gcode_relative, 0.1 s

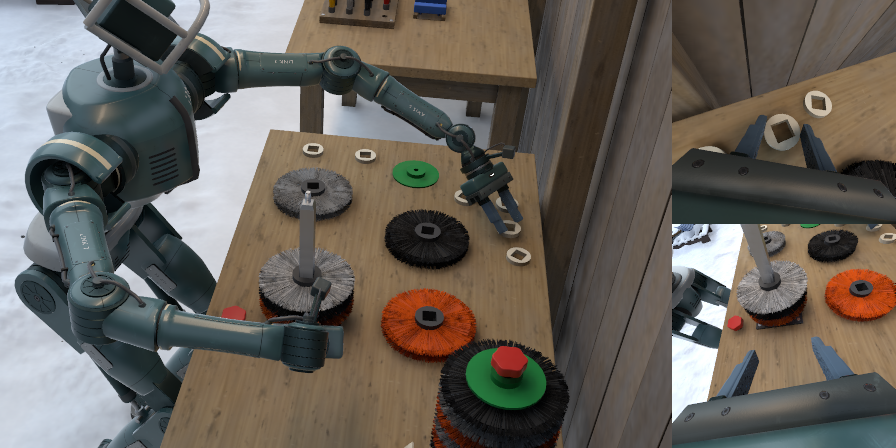R 497 -274 895, -23 71 -66, 95 31 0, 74. L 738 310 780, 67 -32 -67, -42 -91 3, 48. Base. Camera 849 -1239 1932, -24 75 -62, 94 33 3

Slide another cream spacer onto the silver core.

T2 G91 G1 X-6.8 Y-9.5 Z17.3 A0.0 B0.0 C-3.6 S37.8
